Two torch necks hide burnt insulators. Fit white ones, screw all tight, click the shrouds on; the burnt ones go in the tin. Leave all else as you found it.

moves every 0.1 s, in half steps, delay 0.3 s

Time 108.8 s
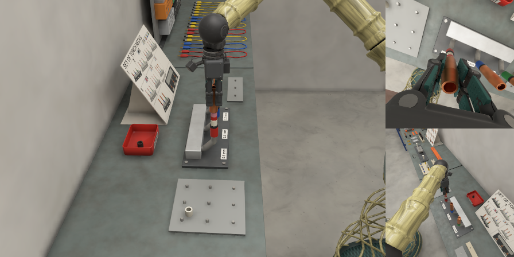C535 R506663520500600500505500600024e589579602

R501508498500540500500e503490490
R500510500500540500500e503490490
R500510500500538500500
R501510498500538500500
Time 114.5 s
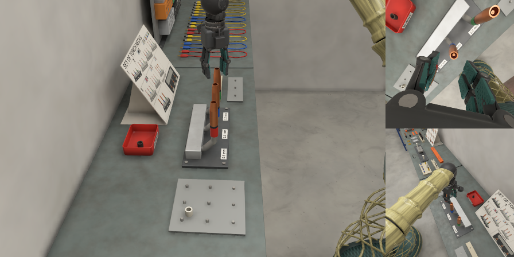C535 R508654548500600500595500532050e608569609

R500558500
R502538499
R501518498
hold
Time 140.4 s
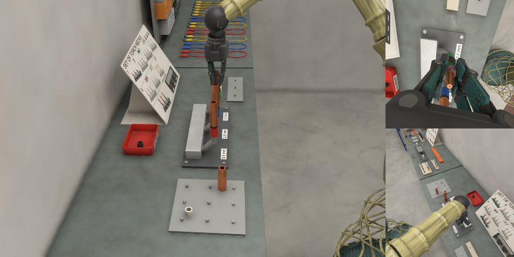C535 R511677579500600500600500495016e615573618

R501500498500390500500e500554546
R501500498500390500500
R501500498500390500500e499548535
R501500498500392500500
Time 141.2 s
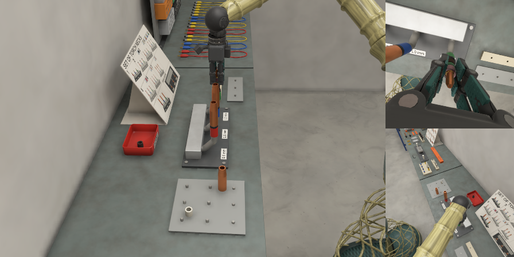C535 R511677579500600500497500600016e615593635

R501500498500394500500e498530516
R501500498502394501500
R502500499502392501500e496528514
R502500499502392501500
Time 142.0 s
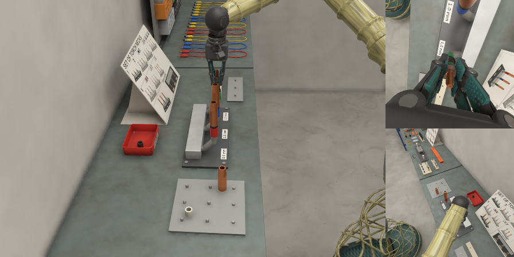C535 R511677579500600500400500494016e614605641

R502500499500394500500
R502500499500394500500e498522508
R503500497502392501500
R503500497502392501500
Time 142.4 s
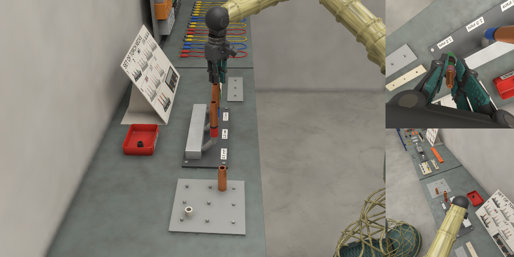C535 R511677579500600500434500425016e613609643

R503500497502404501500e497516505
R503500497500442500500
R502500499500480500500
hold
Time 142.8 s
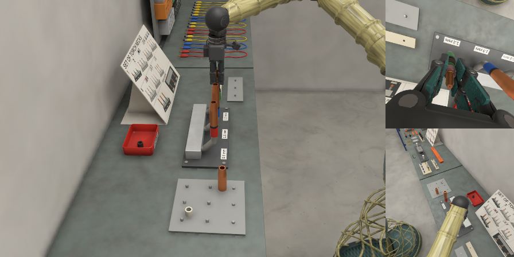C535 R511677579500600500507500400016e613613644

hold
R503500497500524500512
R503500497500548500500
R502500499500576500500
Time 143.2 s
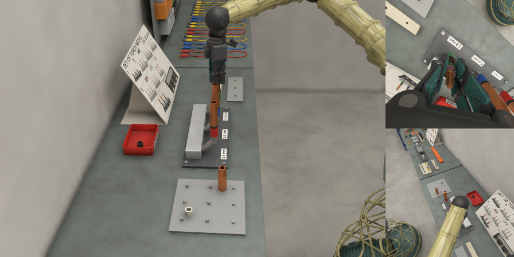C535 R511677579500600500524500403016e613614644

R501498498500596500500e500486494
R499498498500604500500
R501500498498606499500
R501500498498608499500e502486494
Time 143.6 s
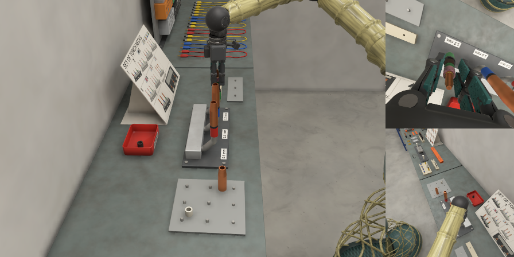C535 R512677579500600500491500400028e613612644

R501498498500606500500
R500498500500606500500
R501498498500606500500e503478490
R501498498500608500500
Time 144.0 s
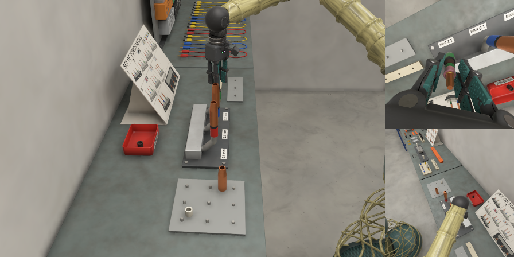C535 R512677579500600500423500436028e613608642

R500500500500608500500e501478490
R500498500500606500500
R501500498498606499500e503476488
R501498498500606500500
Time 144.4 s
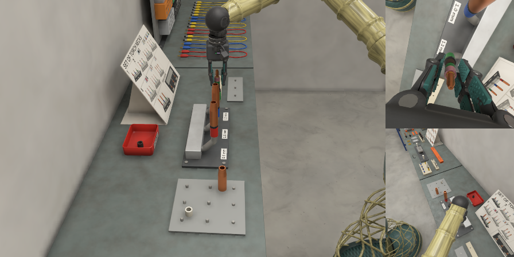C535 R511677579500600500402500521028e614602640

R501498498500606500500e502472484
R501498498500606500500
R501498498500606500500e503468482
R501498498500606500500
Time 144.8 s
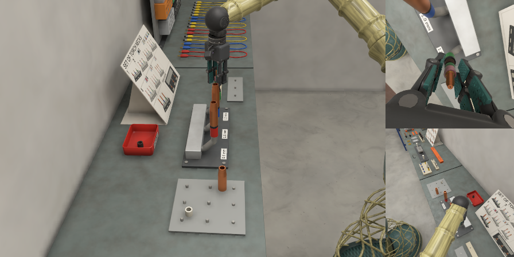C535 R512677579500600500446500584028e615596637

R500498500500608500500e502464478
R500498500500608500500
R501498498500608500500e504458470
R501498498499610502500
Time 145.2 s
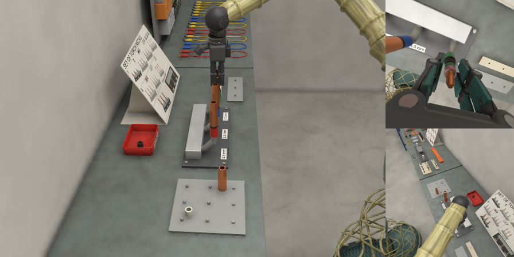C535 R511677579500600500522500598028e615589632

R501498498499612502500e502454461
R501498498498612499500
R501500498498612499500e498450452
R500498500500612500500e497448448
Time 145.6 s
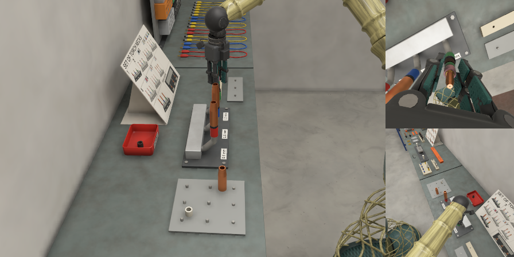C535 R511677580500600500586500550028e616579624

R502498499500610500500
R501498498500600500500e495450439
R501498498500562500500
hold
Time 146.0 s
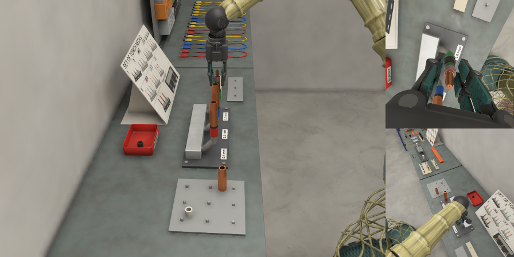C535 R511677580500600500595500470028e615567613

hold
hold
R501498498500478500471
R501498498502452501500e502524532
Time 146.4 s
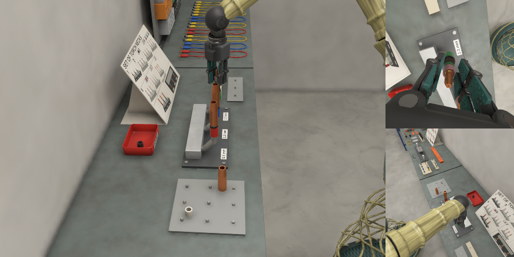C535 R512676580500600500577500437028e615564608

R500500500500422500500
R502500499500400500500e503550559
R501500498500390500500e502558563
R501502498500388500500e502558556
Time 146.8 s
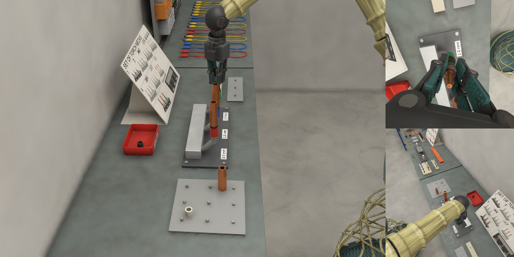C535 R511676579500600500590500457016e615568613

R501502498500386500500e501556550
R501502498500386500500e500554546
R501502498500386500500e499552541
R501502498500388500500
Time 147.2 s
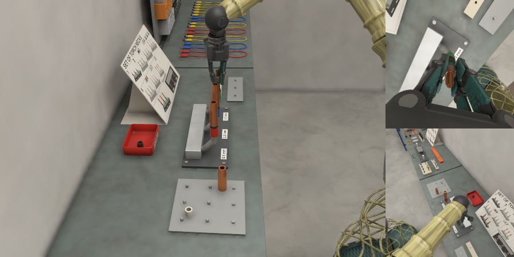C535 R511676579500600500593500536016e616580625

R501502498500390500500e498546531
R501502498500392500500
R502502499502392501500e497540526
R502502499502392501500
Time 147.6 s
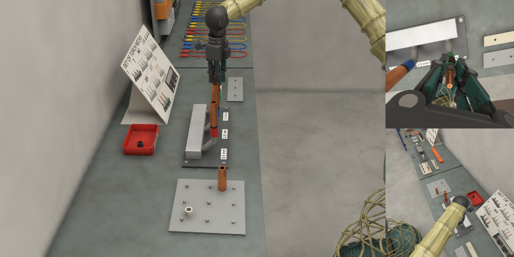C535 R511676579500600500536500593016e615590633

R502502499500392500500e497534520
R501502498502392501500
R501502498502392501500e496532515
R502502499502394501500
